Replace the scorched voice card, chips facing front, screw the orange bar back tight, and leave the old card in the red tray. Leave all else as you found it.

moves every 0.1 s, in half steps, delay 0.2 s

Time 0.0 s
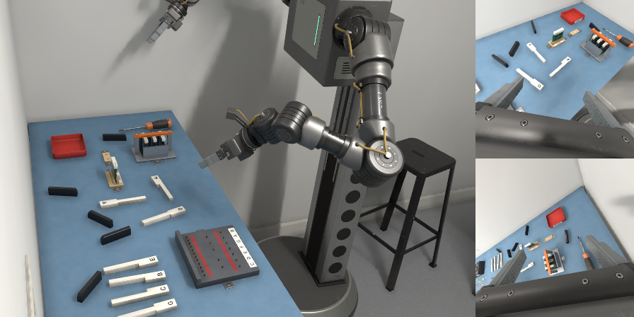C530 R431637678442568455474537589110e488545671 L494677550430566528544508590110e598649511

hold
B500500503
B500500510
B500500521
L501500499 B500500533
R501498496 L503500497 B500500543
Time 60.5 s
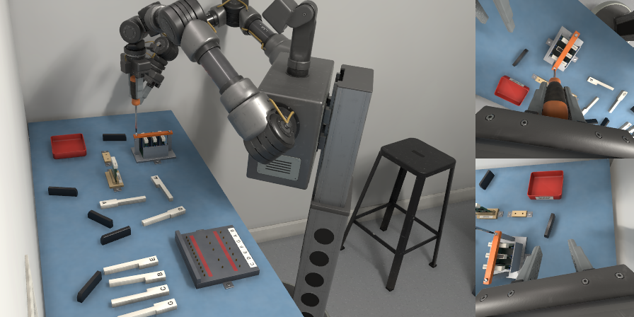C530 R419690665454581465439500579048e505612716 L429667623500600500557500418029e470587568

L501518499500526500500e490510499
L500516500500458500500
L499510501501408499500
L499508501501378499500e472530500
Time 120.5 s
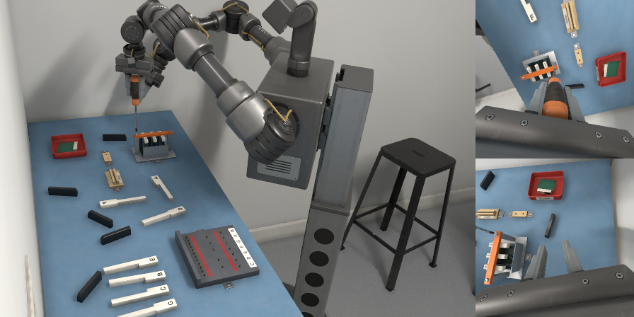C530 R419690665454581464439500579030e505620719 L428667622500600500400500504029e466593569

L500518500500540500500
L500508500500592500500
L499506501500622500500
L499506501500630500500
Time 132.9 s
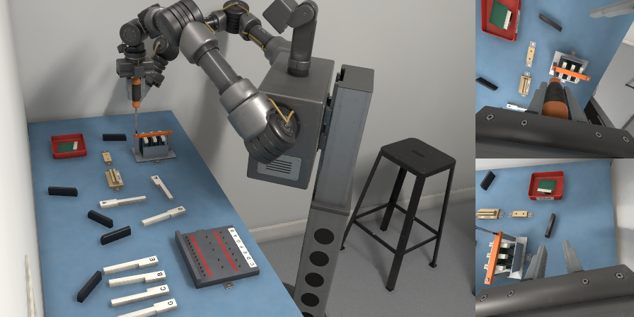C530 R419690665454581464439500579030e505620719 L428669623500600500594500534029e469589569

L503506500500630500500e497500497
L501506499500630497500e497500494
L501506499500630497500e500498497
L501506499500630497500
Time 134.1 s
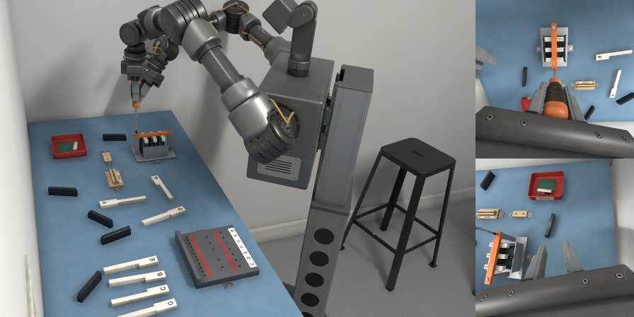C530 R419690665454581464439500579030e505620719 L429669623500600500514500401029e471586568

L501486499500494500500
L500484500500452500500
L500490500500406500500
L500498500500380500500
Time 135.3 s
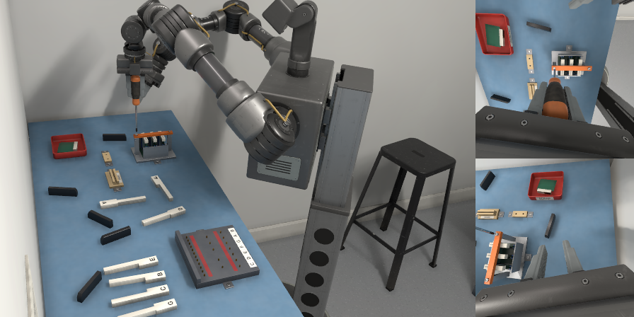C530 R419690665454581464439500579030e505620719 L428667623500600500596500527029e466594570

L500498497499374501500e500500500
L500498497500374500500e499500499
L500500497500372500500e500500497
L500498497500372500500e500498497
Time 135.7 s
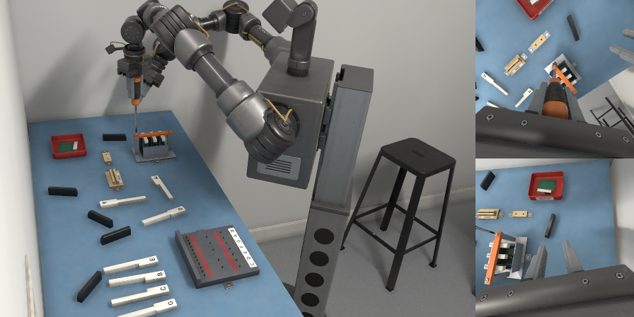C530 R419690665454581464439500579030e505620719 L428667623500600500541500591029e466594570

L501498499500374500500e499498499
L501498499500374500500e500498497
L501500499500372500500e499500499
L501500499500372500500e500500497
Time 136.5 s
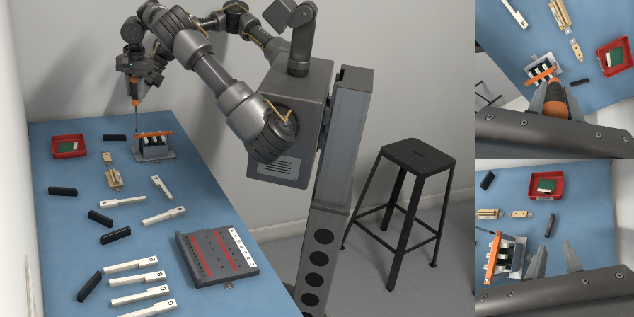C530 R419690665454581464439500579030e505620719 L428667622500600500403500525029e465594569

L501520499500474500500
L500518500500542500500
L499508499500592500500
L500506500500622500500
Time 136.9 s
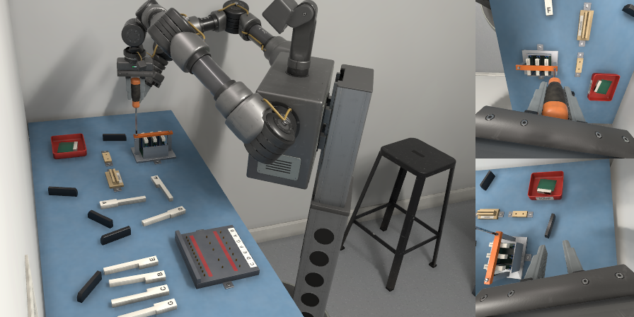C530 R419690665454581464439500579030e505620719 L428669622500600500401500484029e463596569

L499506501499628501500
L499506501497630500500
L499506501497630500500
L499506501500630500500
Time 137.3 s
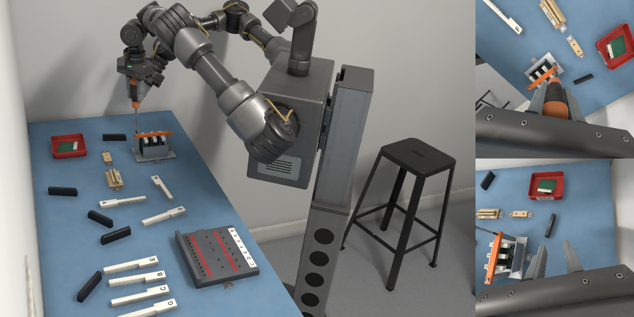C530 R419690665454581464439500579030e505620719 L428669622500600500419500558029e465592568

L499506501500630500500e506496500
L499506501500632500500e501502501
L500506503500632500500e499504501
L501506501500632500500e497502500
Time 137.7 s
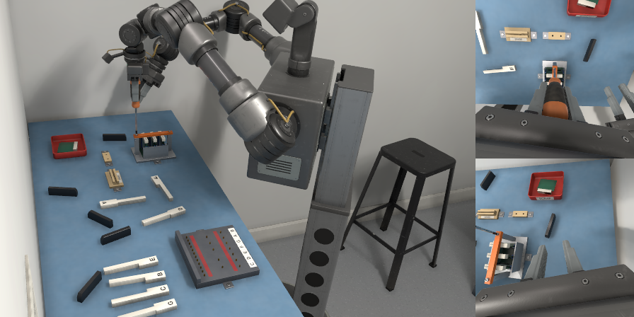C530 R419690665453581464439500579030e505620719 L428669623500600500492500600029e468589568

L501506501500632500500e497502500
L500506500500630500500e497502497
L500506500501630499500e499500499
L500506500500630500500e499500499
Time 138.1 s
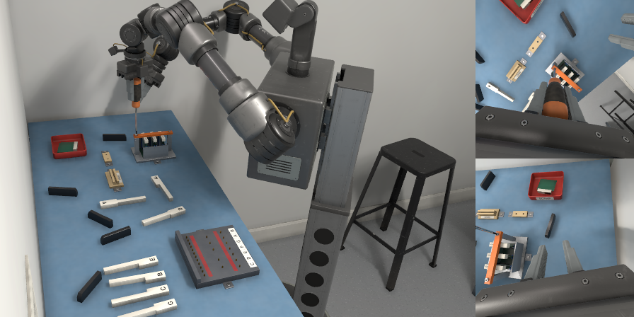C530 R419690665453581464439500579030e505620719 L428669623500600500571500570029e468589569

L501506501500630500500e499500499
L503506500500630500500e499500499
L501506499500630500500e497500497
L501506499499630499500e497502497
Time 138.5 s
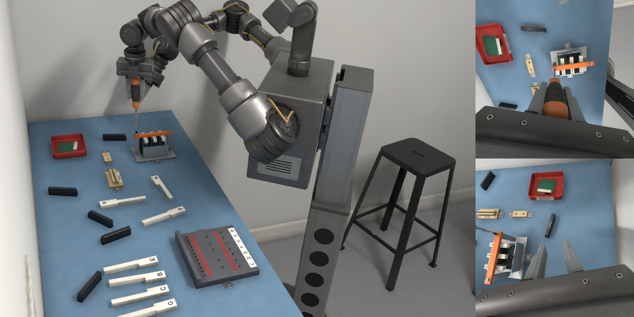C530 R419690665453581464439500579030e505620719 L428669623500600500600500491029e469589569

L501506499499630499500
L501506499499630499500
L501506499499624499500
L501506499499582499500
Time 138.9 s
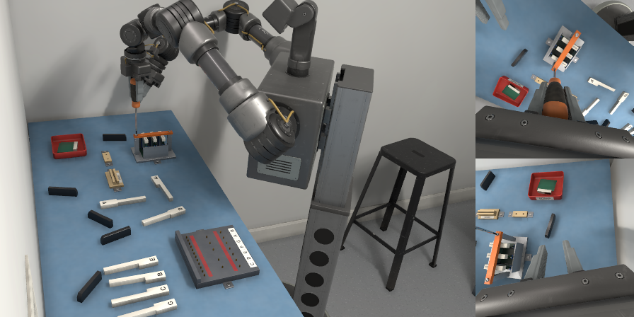C530 R419690665454581464439500579030e505620719 L429669623500600500558500418029e469588568

L500506500499538499500
hold
hold
L501506499
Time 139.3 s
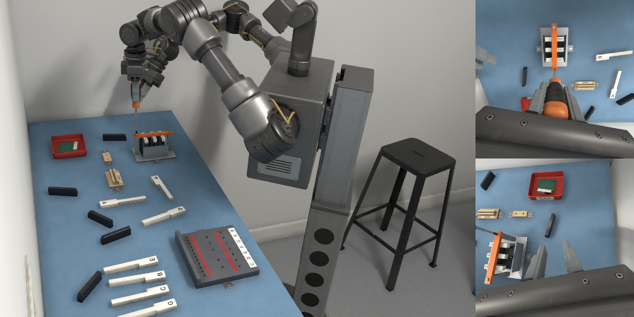C530 R419690665454581464439500579030e505620719 L429669623500600500514500401029e471586568

L501500499
L501490499
L500484500500474500500
L500486500500428500500e487512499
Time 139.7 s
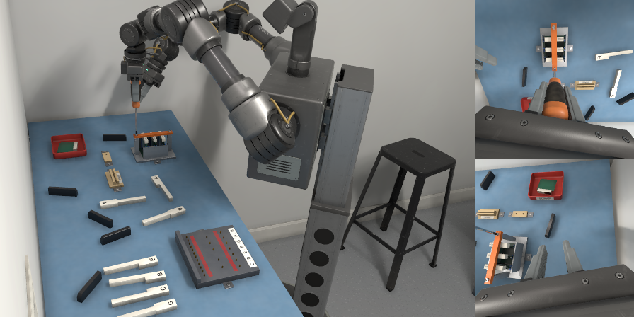C530 R419690665454581464439500579030e505620719 L429669623500600500514500401029e472586568

L501494501500390500500
L500500500500376500500
L497500500500372500500
L499500501500372500500
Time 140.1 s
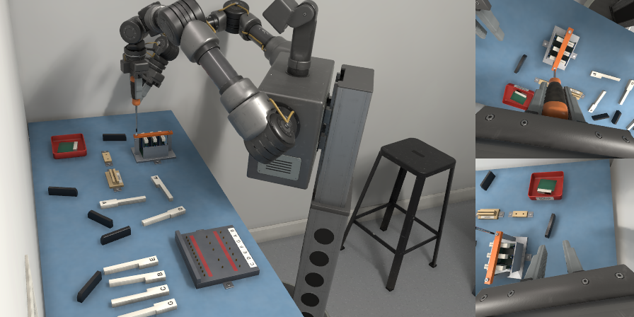C530 R419690665453581464439500579030e505620719 L429667623500600500561500421029e470587568

L500500500500374500500
L500500500500374500500
L499498499500374500500e493514504
L499500499500372500500e500504506
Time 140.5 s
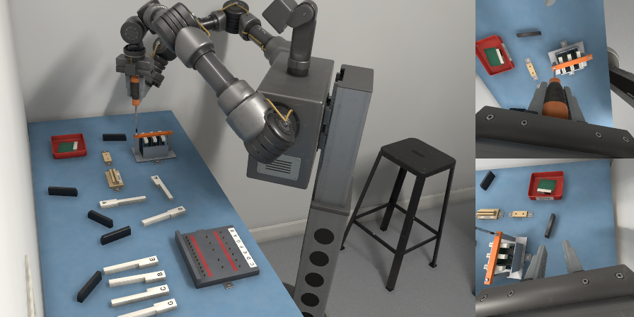C530 R419690665454581464439500579030e505620719 L428667623500600500600500495029e466592569

L499500499499374501500e503498503
L501500499499374501500e501500501
L501498499500372500500e500500500
L500500497500372500500e500500497
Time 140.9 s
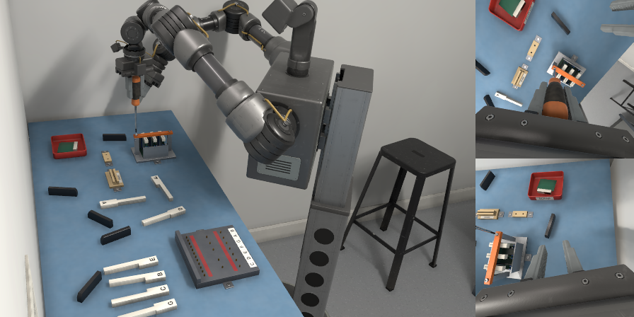C530 R419690665454581464439500579030e505620719 L428667623500600500568500573029e466594570

L499498499500372500500e500500497
L500498497500372500500e500498497
L501498499500372500500e499500499
L501500499500372500500e500500497
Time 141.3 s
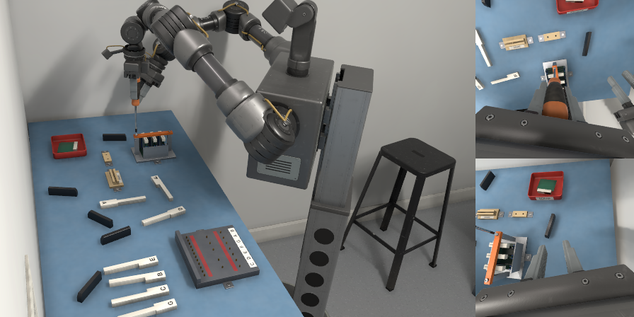C530 R419690665454581464439500579030e505620719 L428667623500600500488500599029e465594570

L501500499500372500500e500498497
L500500497500372500500e500498497
L501498499500372500500e500498497
L501498499500370500500e497502500
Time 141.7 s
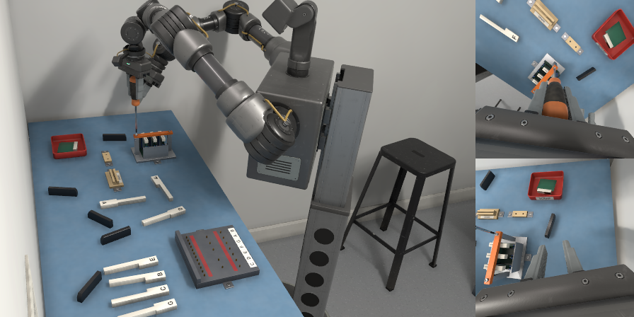C530 R419690665454581464439500579030e505620719 L428667623500600500417500556029e465594569

L503504500500396500500
L501516499500444500500
L501522499500508500500
L499514499500570500500
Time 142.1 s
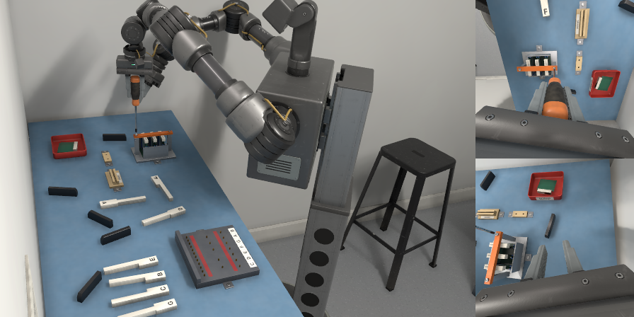C530 R419690665454581464439500579030e505620719 L428668622500600500402500482029e465594569

L499506499500610500500
L499506501500628500500
L499506501497630500500
L499506501497630500500
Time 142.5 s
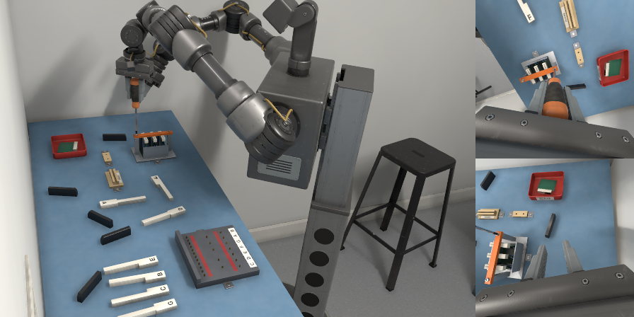C530 R419690665453581464439500579030e505620719 L428669622500600501404500529029e464594568

L499506501500632500500
L500506500500630500500e508492500
L501506501500632500500e503500503
L500506503500630500500e500504503
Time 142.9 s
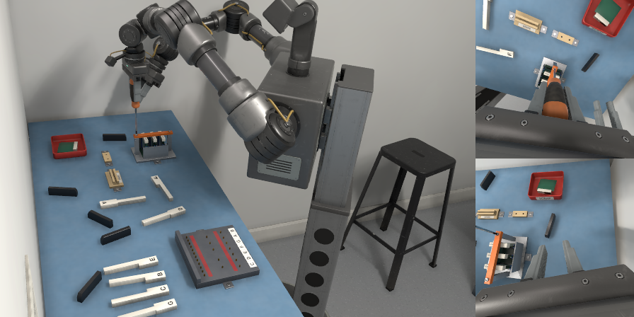C530 R419690665453581464439500579030e505620719 L428669623500600500461500592029e468590568

L500506503499630499500e501502501
L501506501500630500500e499504501
L503506500500632500500e497502500
L501506499500630500500e496502499
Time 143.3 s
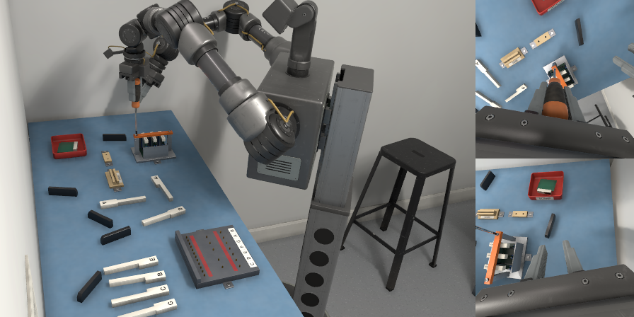C530 R419690665454581464439500579030e505620719 L428669623500600500545500589029e468589569

L500506500499630499500e499500499
L500506500499630499500e500502500
L501506499499632499500e500502500
L501506499500630500500e499500499
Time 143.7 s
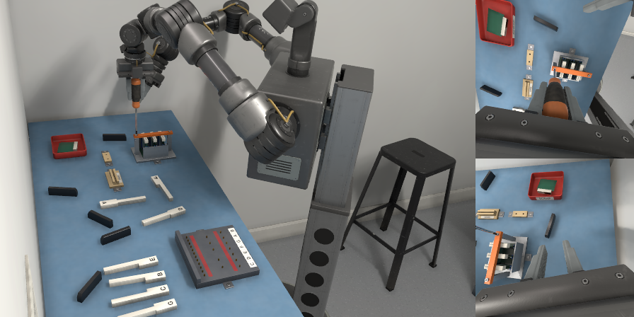C530 R419690665454581464439500579030e505620719 L428669623500600500597500524029e468589568

L501506499500630500500e499500499
L501506499500632500500e500500500
L501506499499632499500
L500506497499632499500
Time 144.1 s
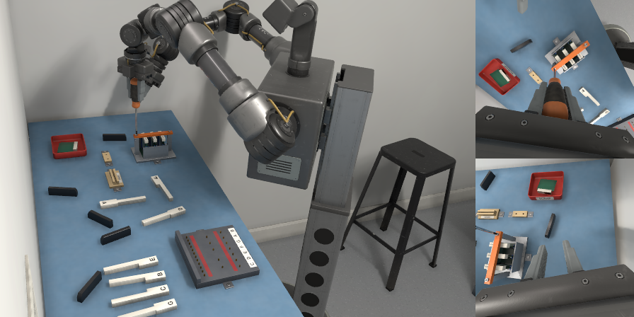C530 R419690665454581464439500579030e505620719 L429669623500600500581500442029e468589568

L501506499500604500500
L501506499500558500500
hold
L500506500499504499500
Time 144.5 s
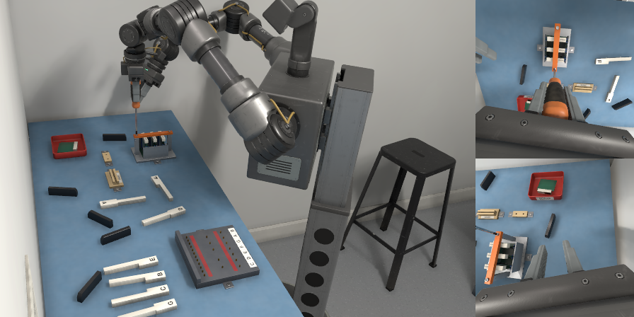C530 R419690665453581464439500579030e505620719 L429669623500600501518501402029e471586568

hold
hold
L501494499500502500500
L500486500500494500500
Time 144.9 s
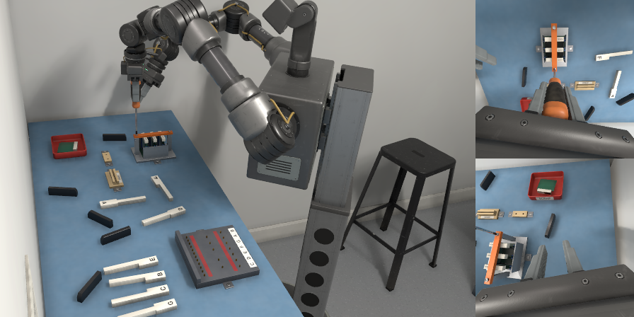C530 R419690665454581464439500579030e505620719 L429669623500600500515500401029e471586568

L500484500500454500500
L500492500500408500500
L500498500500380500500
L499500501500372500500
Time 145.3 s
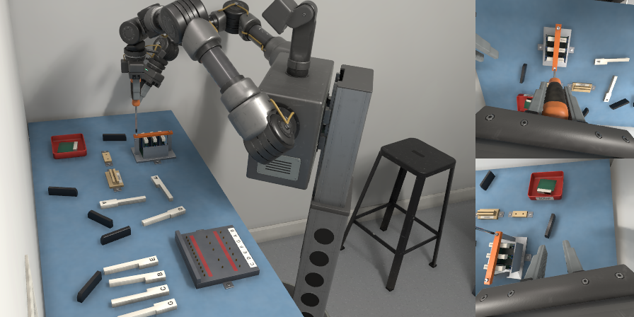C530 R419690665454581464439500579030e505620719 L429667623500600500533500406029e472586568

L499500501500372500500
L499500501500374500500e480532509
L500500500500374500500
L499500499500374500500e486524509
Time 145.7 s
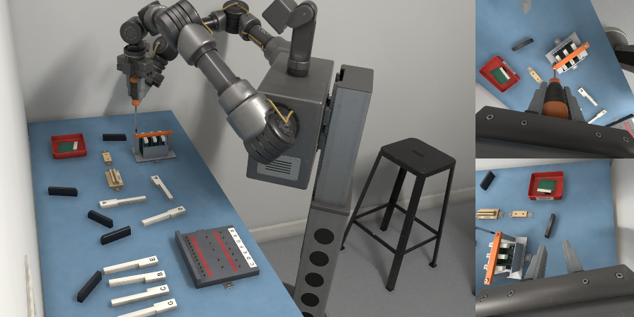C530 R419690665454581464439500579030e505620719 L428667623500600500593500464029e468590569

L499498499500372500500e496508504
L499498499500372500500e500502503
L500500497500374500500e500498500
L500500497500374500500e500498500
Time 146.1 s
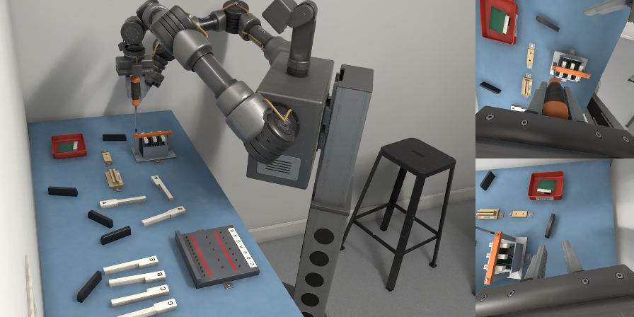C530 R419690665454581464439500579030e505620719 L428667623500600500588500548029e465594570

L499500499500372500500e500500500
L499498499500372500500e500500500
L501498499500372500500e500498500
L503498497500372500500e499498499
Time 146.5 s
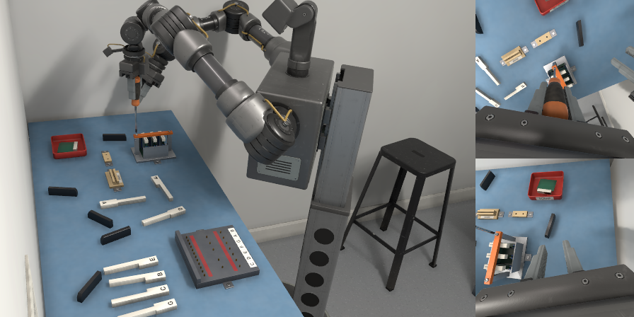C530 R419690665454581464439500579030e505620719 L428667623500600500520500598029e465594570

L503500497500374500500e499498499
L500500497500372500500e499500499
L501500499500372500500e500498500
L501498499500372500500e501498499
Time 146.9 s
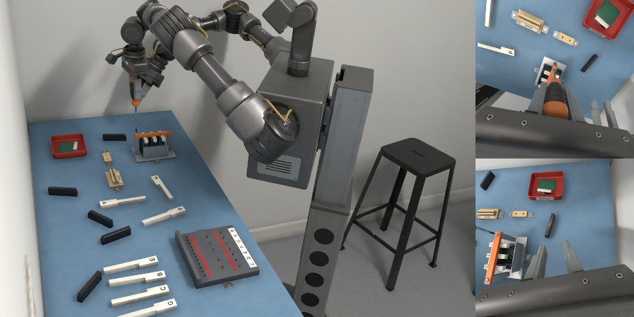C530 R419690665454581464439500579030e505620719 L428667622500600500439500579029e465594569

L501498499500372500500e501498499
L501500499500380500500e499500499
L501510499500420500500
L501520499500466500500e492504494
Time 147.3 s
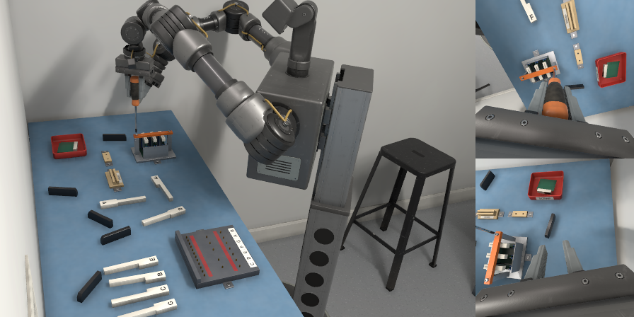C530 R419690665454581464439500579030e505620719 L428667622500600500400500504029e465594569

L500518500e496502493
hold
hold
L500506500
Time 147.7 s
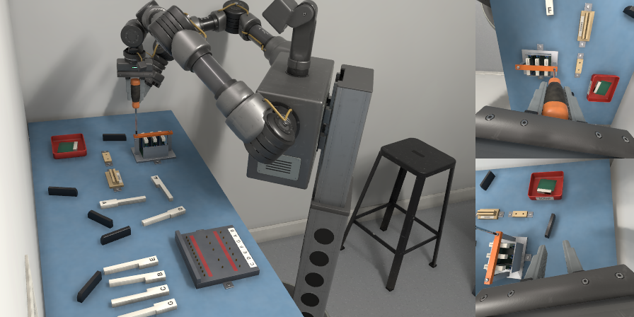C530 R419690665454581464439500579030e505620719 L428669622500600500402500479029e464594568

hold
L500506500500524500500
L499506499500564500500
L497506500500598500500
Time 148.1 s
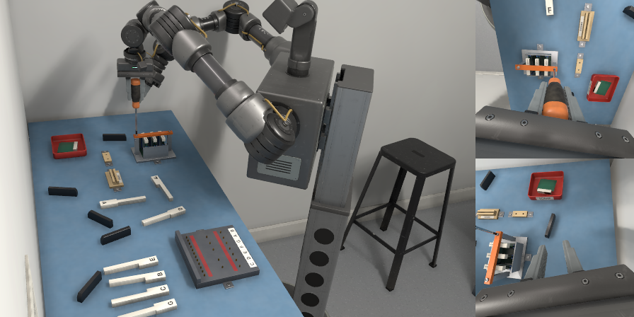C530 R419690665454581464439500579030e505620719 L428669622500600500402500480029e464594568

L497506500499614499500
L499506501497616500500
L499506501499616501500
L500506500500616500500e506494503
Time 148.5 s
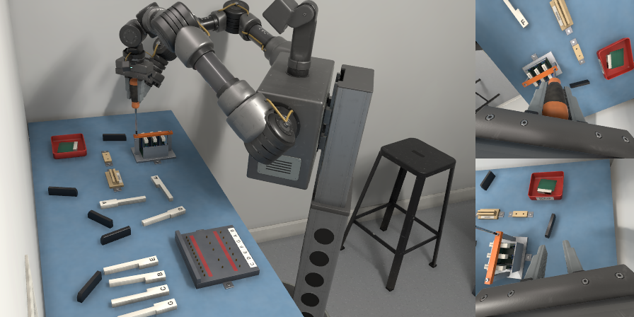C530 R419690665454581464439500579030e505620719 L428669622500600501409500542029e466591568

L500506500500616500500e500502503
L499506501499616499500e500506506
L500506503499616499500e500504506
L501506501499616501500e500502503
